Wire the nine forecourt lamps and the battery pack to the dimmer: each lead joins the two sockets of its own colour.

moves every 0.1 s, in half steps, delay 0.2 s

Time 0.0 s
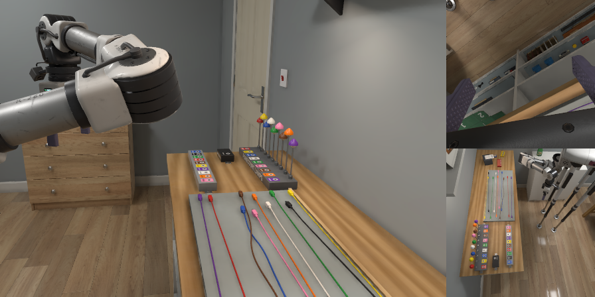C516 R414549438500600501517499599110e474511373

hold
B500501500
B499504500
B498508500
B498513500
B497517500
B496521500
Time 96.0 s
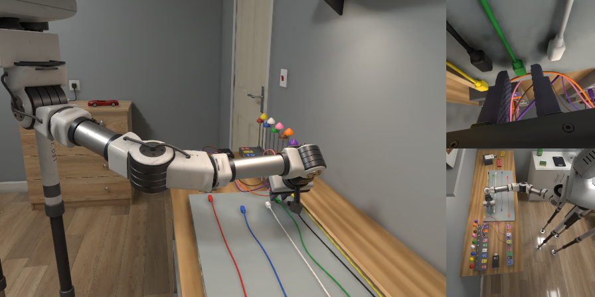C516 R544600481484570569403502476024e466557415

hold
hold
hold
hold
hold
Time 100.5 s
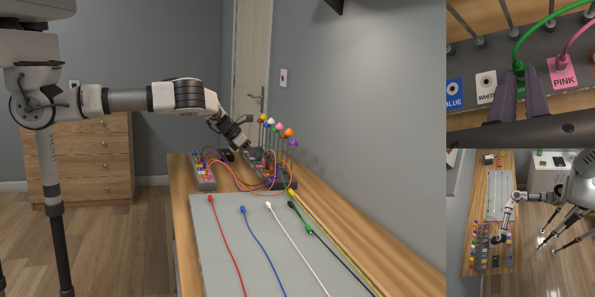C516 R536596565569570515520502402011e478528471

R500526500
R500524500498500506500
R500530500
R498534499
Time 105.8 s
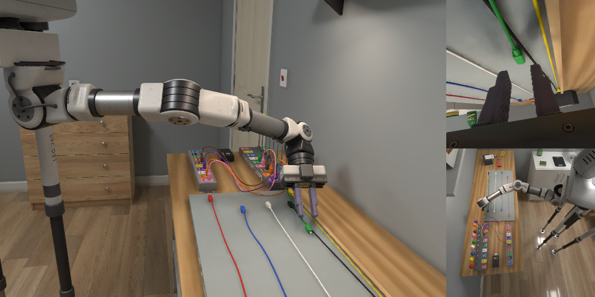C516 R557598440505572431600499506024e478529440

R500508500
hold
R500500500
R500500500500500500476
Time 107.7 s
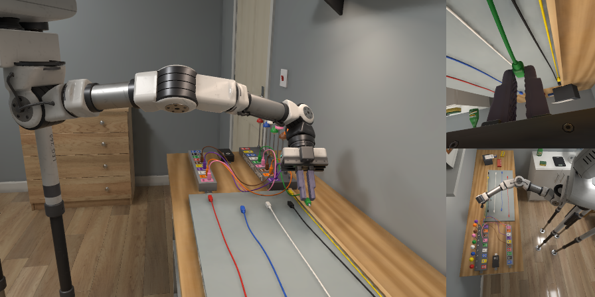C516 R554579445501576435600499501011e476517439

R434472613537534497500
R432490616536536494500
R431502618538536493500
R431504618538536488500
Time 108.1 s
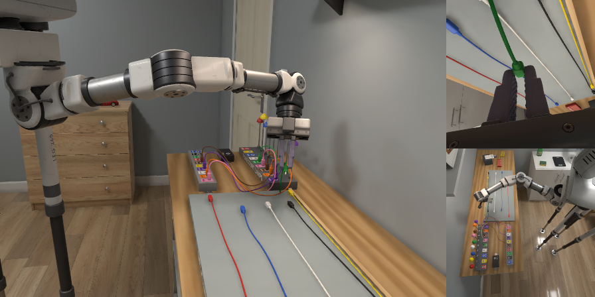C516 R540570467491590457597499478011e474511437

R429504619537538487500
R431504621536538484500
R431504621536536482500
R432502619534536481500
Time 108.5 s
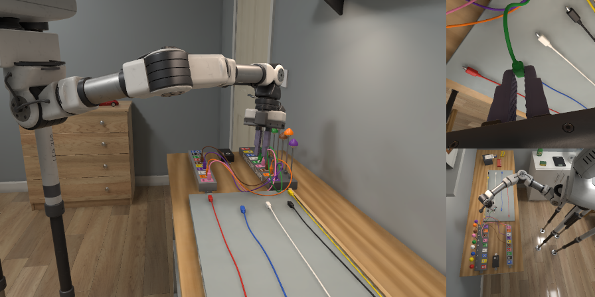C516 R526571492493598484588499453011e473511431

R431502621534536478500
R431502621532536477500
R431502621530536473500
R431502621529536471500e505484534
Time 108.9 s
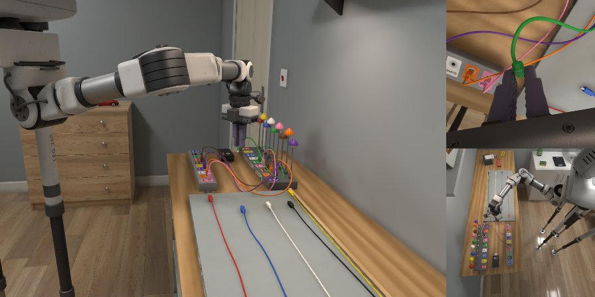C516 R511571517508599507573499432011e471509429

R432500619527534470500e507478555
R432500619523534469500e515492578
R432500619521534468500e520508601
R431500621521536465500e513502627
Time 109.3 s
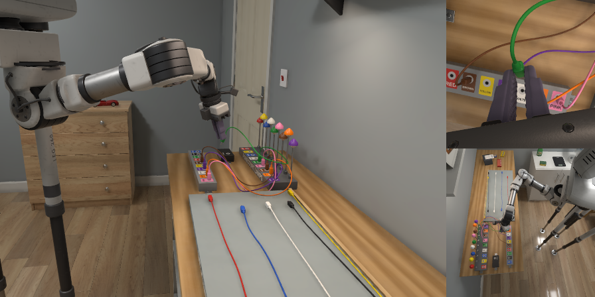C516 R497571542532593520553500415011e473506440

R432508616518536466500
R434518610513534465500
R447540592510528470500
R460562568508520479500
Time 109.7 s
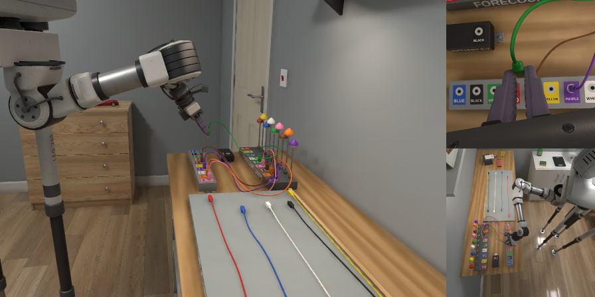C516 R482573566558579519530500405011e474506471

R478576536504512488500
R489576514502504494500
R496560505
R500538500
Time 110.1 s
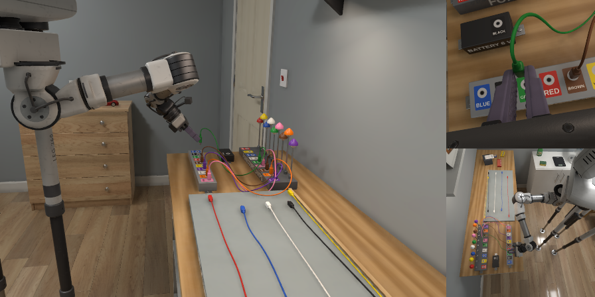C516 R477587576568571515520501402011e471515490

R500516500
hold
R500500500
hold
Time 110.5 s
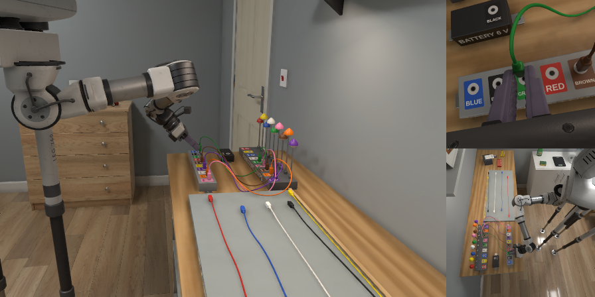C516 R477592576568571515521501402011e472518490

R500502500
R498508499500502500500
R498516499
R498520499
R500518500
R500516500
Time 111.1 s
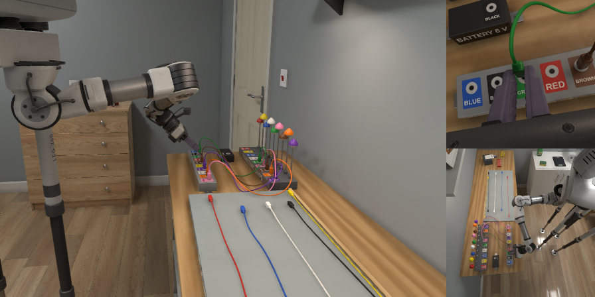C516 R476595576568571515520501402011e472520491

R500516500
R500520500
R500524500499500504500
R500530500
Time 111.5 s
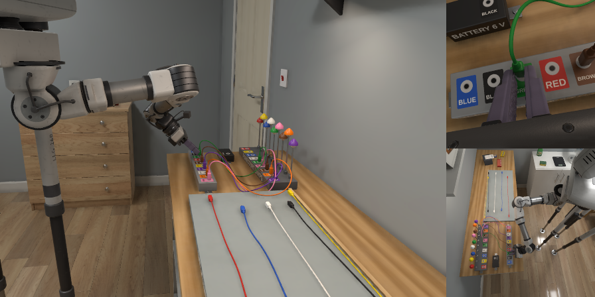C516 R476597576569571515520501402011e472522492

R498532499497498508500
hold
R498522499
R500514500499500504500
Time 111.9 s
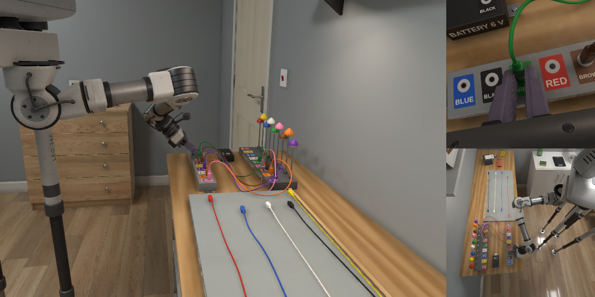C516 R476598576569571515520501402011e472523492

R501504498499500502500e500490497
R501502498
hold
hold
R500502500499500502513
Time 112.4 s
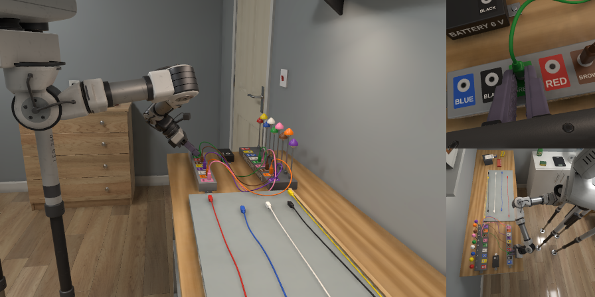C516 R476598576569571515520501402011e471521492

hold
hold
hold
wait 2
R500498500
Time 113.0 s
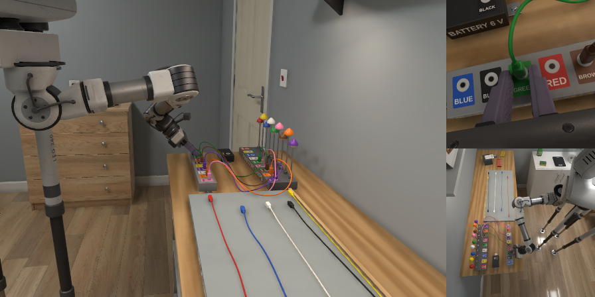C516 R476599576569571515520501402024e471521492

R498486499
R496470499
R492442497
R490418490500504503500
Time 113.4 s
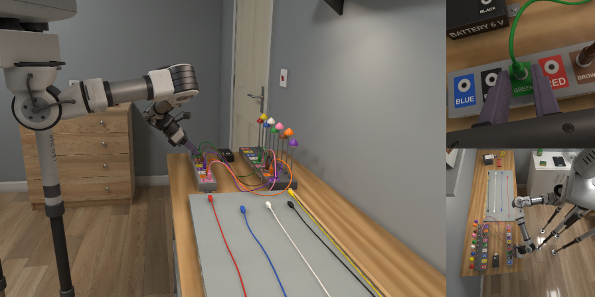C516 R476596576569571515520501402024e471520492

R500404470499512512500
R515406446497520520500
R535428419496532532500
R552454399498542540500
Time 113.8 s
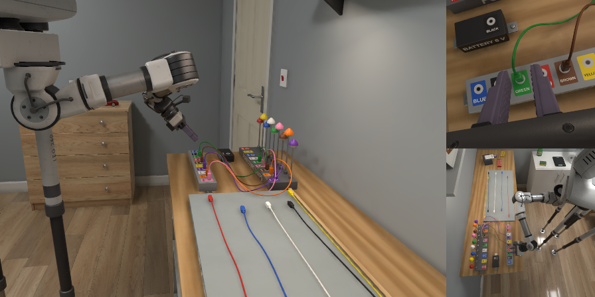C516 R476577570564576509512502401024e472510483

R566478387501548546500
R568494384507548548500
R568502384510548547500
R568504384514548545500
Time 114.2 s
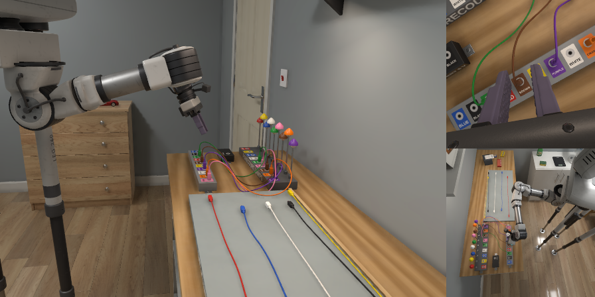C516 R488570547537593494480502402024e476510461

R568502384518548543500
R568502384521548543500
R568502384525548541500
R569502387527548537500
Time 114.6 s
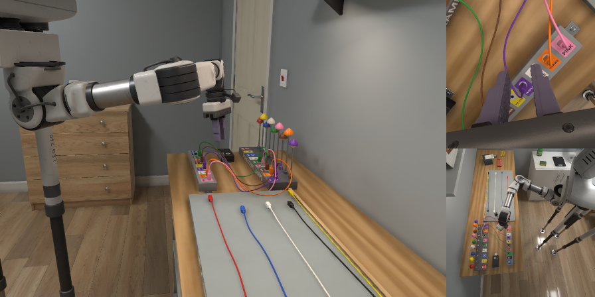C516 R503571523503600500447502415024e476519436

R569502387532548534500
R567502385535548531500
R567502385537548527500
R567504388539546524500
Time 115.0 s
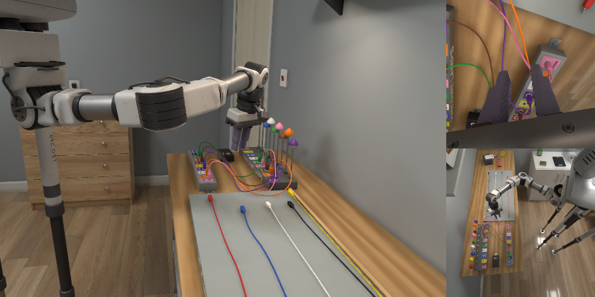C516 R517571498482595526420501440024e469529415

R566512390542546521500
R563526395540544517500
R551548414533536512500
R538568438525526506500
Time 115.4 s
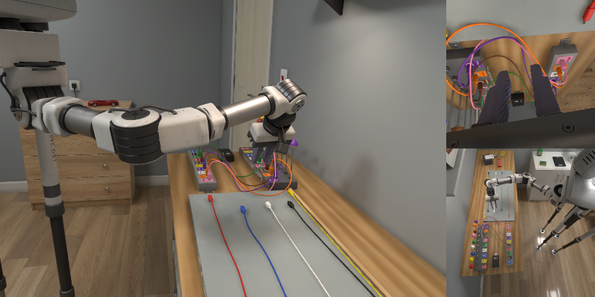C516 R532573475482579559405501470024e461542402

R521578465513516502500
R508576486504508501500e489550502
R502558497
R500536500500500500500
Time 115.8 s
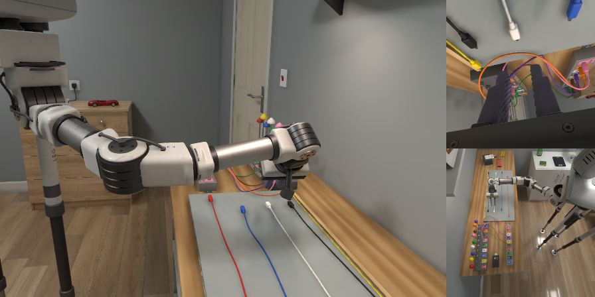C516 R537588465489570570401501483024e457554400

R500516500
hold
R500500500
hold
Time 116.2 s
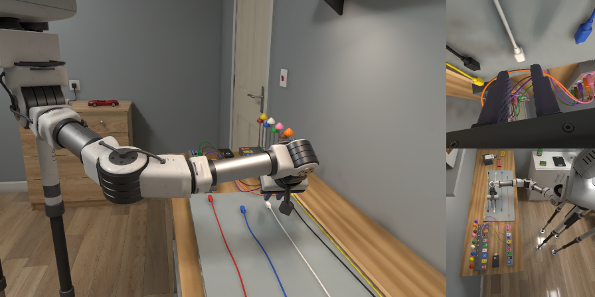C516 R537593465489570570401501483024e456557401

R499502502
R497506510
R496512522501502498500
R495524531501504498500
R493532530
R497528518
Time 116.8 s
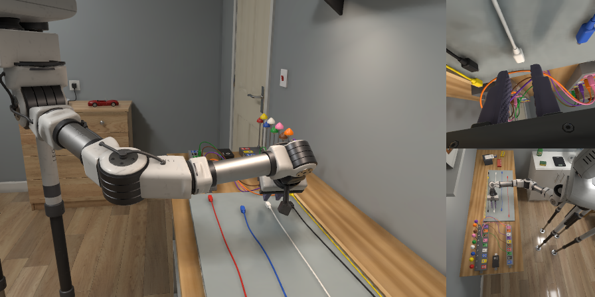C516 R537595468490570571401501484024e456559401

R498520506
hold
hold
hold
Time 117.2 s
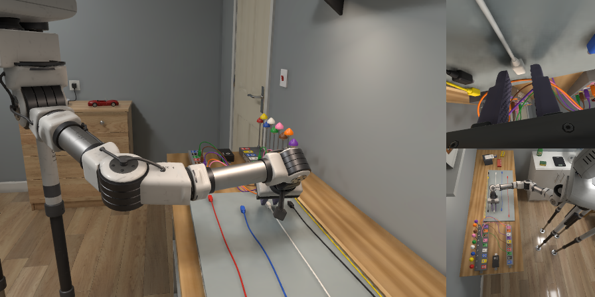C516 R536600472490570571401501485024e455561402

R500500500500500500476
hold
hold
hold
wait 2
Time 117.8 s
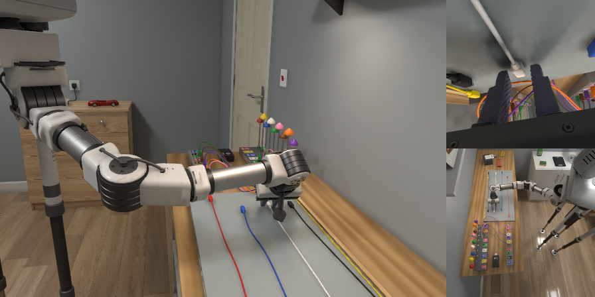C516 R536600472490570571401501485012e455561402

hold
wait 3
R502486501
R502468501
R500438503498500499500
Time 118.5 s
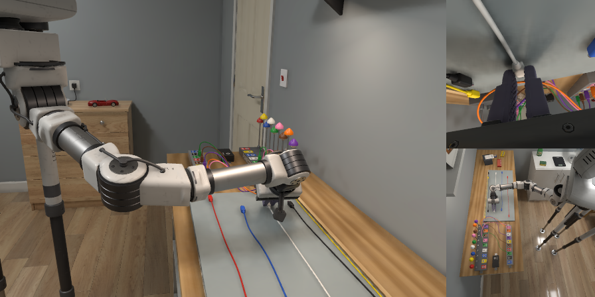C516 R536599472490570571401501485011e456561402

R500414507496496499500
R500398527487486498500
R500400557476476495500
R499422586466464489500
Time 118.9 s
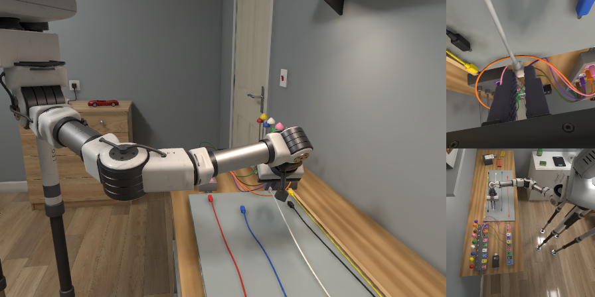C516 R536583474488573567402502481011e459551402

R499450606457454484500
R498476618454448478500
R498492620453446473500
R498498620457446468500
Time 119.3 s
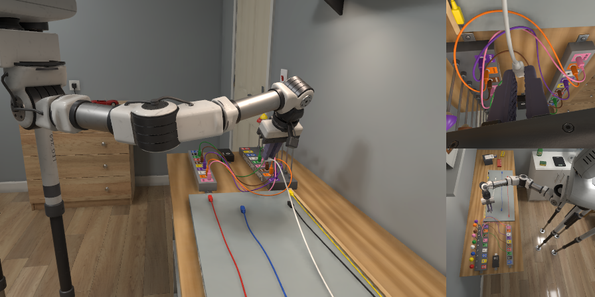C516 R535571495481591538413502451011e473532423

R498498620462448464500
R497498622465448459500
R499498623469446457500
R500500622474446454500
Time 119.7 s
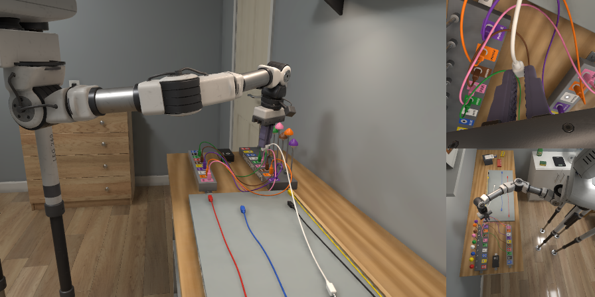C516 R535571521497600504439502421011e478521450

R498500620478446452500
R498500620484446448500e491488570
R497500622489446447500
R498508620495448449500
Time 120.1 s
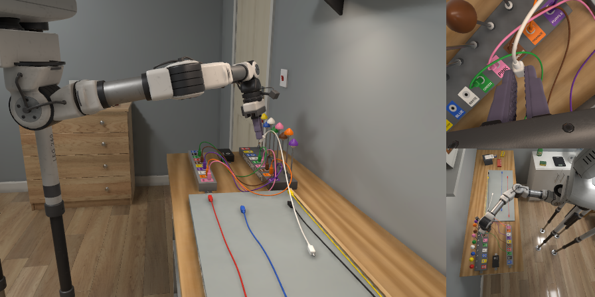C516 R534571547533594493475501403011e477516469

R499518616500450450500
R499542596504456458500
R498564570504466468500
R500580540503480482500
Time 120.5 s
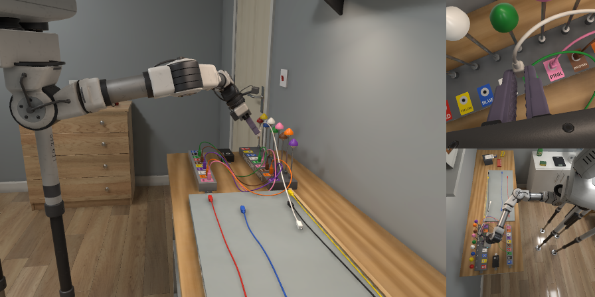C516 R534574571564577508511501401011e475518479

R500582517503492492500
R500562503
R498538499
R500518497
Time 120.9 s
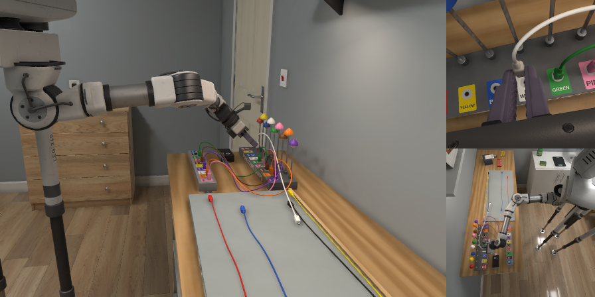C516 R534590577569570515520501402011e476526482

hold
hold
hold
R500508500
R497516500
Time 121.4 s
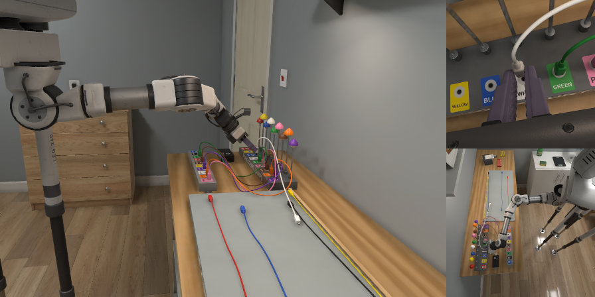C516 R534592576569571515520502402011e476528482

R497520500
R500520500
R500518500
R500516500
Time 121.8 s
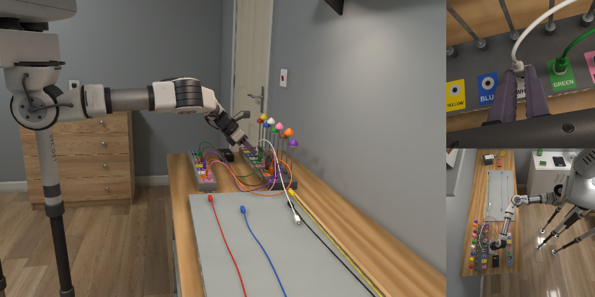C516 R533596577569571515520502402011e476530482

R500520500499500502500
R500522500499498504500
R500526500
R500530500498500506500
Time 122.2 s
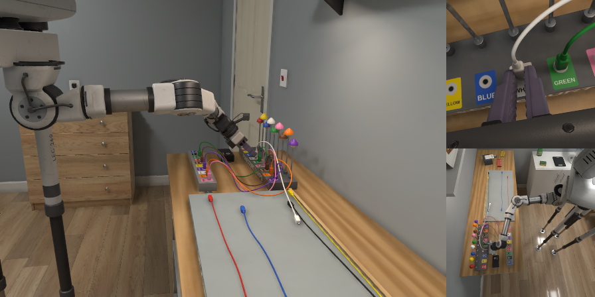C516 R533597577570570516520501402011e476531482

R500532500
R498534499500500507500
hold
R498530499
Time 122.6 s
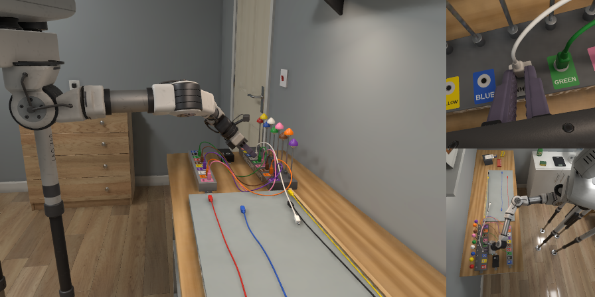C516 R533598577570570516520502402011e476532483

R500518500498500506500
R501506498498500503500
R501502498499500502500
hold
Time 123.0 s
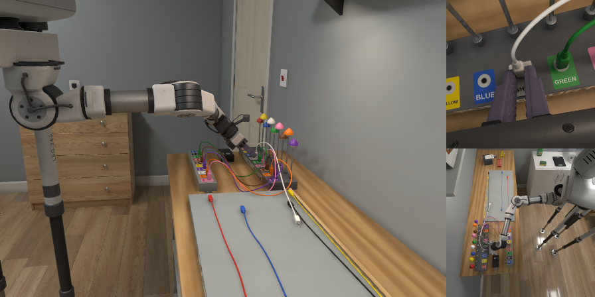C516 R533598577569570516520502402011e476531482

hold
R500502500499500502513
hold
hold
hold
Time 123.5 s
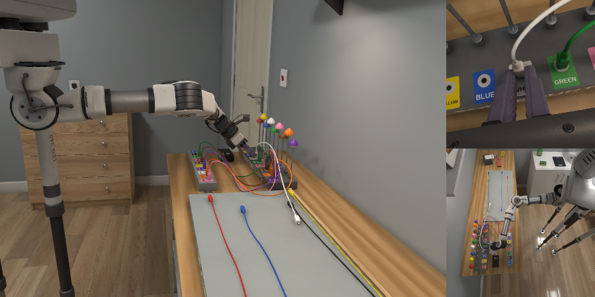C516 R533598577569571516521502402011e476531482

R502500501500500500500
hold
R500498500
R498486499
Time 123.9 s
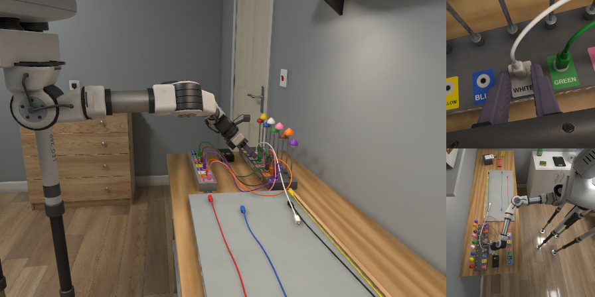C516 R534598577569571516521502402024e476531482

R494468498
R489438494
R486412485499496504500
R491402458497488515500e506434438
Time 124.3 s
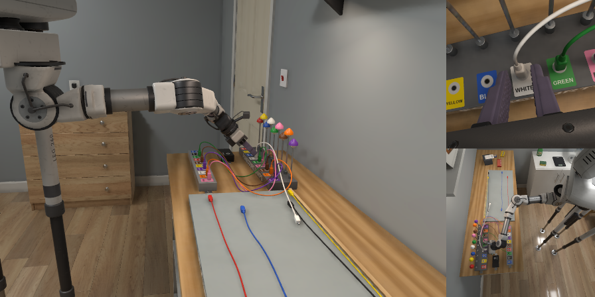C516 R532591576569571516521502402024e476527481

R499408430492478524500e506434410
R510432398487468535500
R517462376481460546500
R524484363477454548500
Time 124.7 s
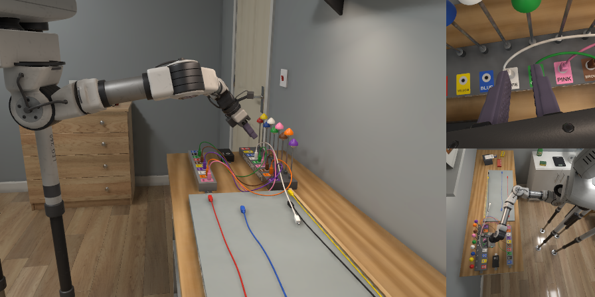C516 R532573562554581521535500406024e477515463

R526496360473452547500
R526502360470454545500
R525502362466454542500
R526502363462454539500
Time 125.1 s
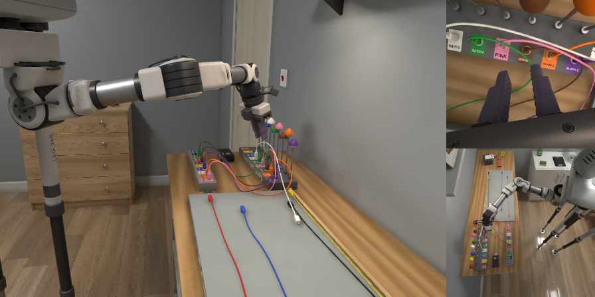C516 R537570534519597515564500423024e477516448

R526500360459454535500
R526500360456454530500
R526500360453454527500
R528500361451454523500
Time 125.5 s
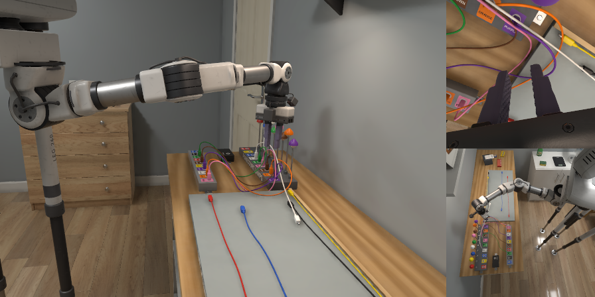C516 R542571505494599489586500449024e478516452

R528500361449454519500
R528508361448454514500
R527522366448456509500
R523546385456462505500
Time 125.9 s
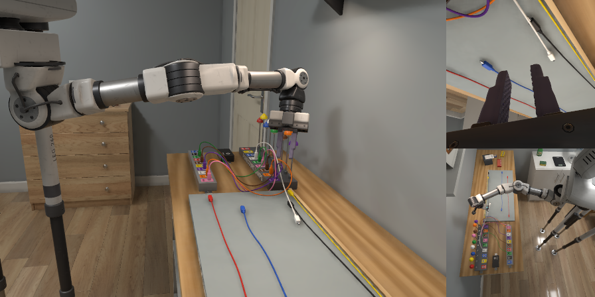C516 R548571476490587452598500480024e478517455

R518568414467470501500
R510582450480482500500
R504582478490492500500
R502562494
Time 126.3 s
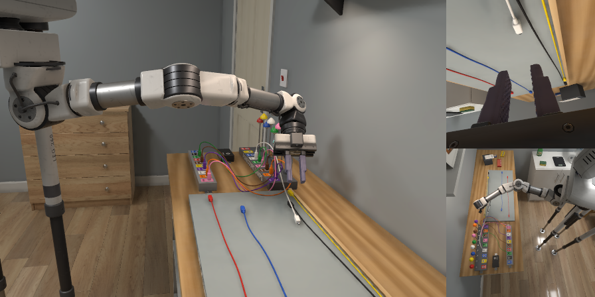C516 R552584457501573432600500502024e478521448

R500540500
R500518500
hold
hold
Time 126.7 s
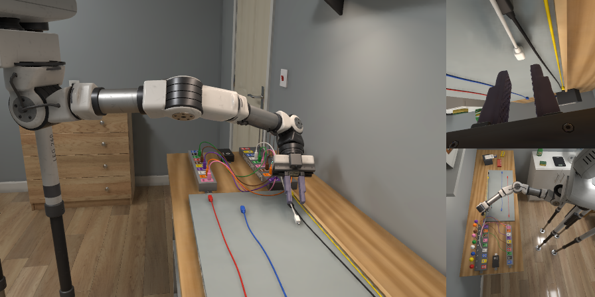C516 R552594456502572430600500503024e479526448

hold
R500506490
R499514477500498500500
R501526468500496500500
R501532468500496500500
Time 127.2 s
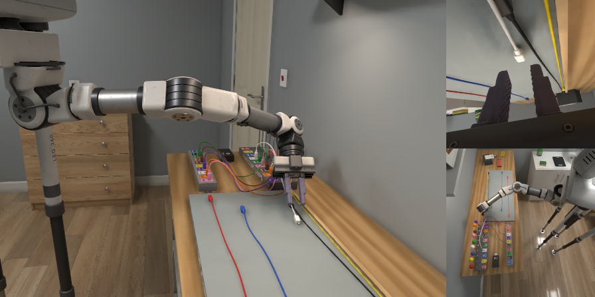C516 R552595454503572431600500503024e479527447

R500530480
R500520493
hold
R500502500
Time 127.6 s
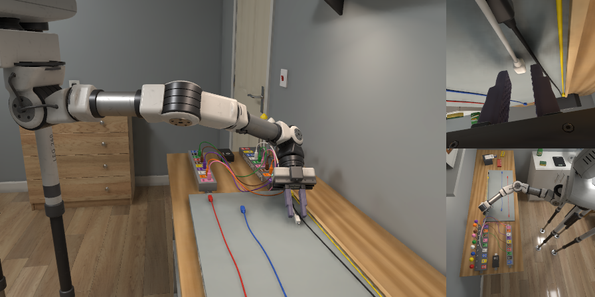C516 R552601450504572431600500505024e478529444

R500500500501500498476
hold
hold
hold
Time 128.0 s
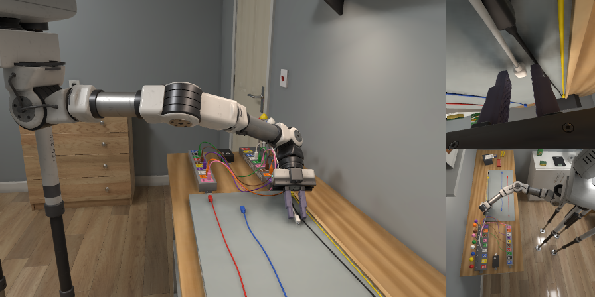C516 R552601449504572431600499505024e478529443

hold
hold
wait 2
R500486500
R500468500
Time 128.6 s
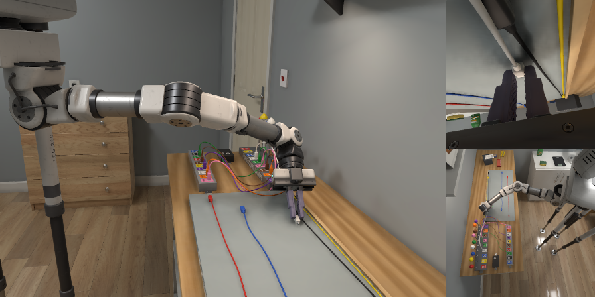C516 R552601450504572431600499505011e478529443

R498436503
R491412508504504501500
R477396528514514501500
R459398549527526500500
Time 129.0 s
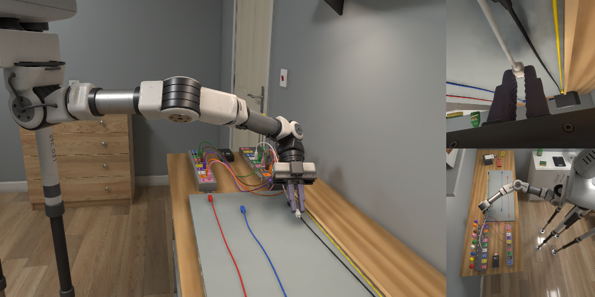C516 R552592450504572431600499505011e477521442

R439420577540540497500
R423448595549548494500
R416476604553552489500
R413492608555554483500
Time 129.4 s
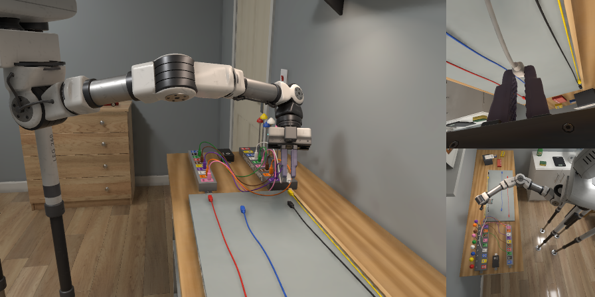C516 R542573462493586449599498483011e474511436

R412502609554554478500
R412502609552554474500e467506416
R412502609549556467500e467506426
R414502610546556462500
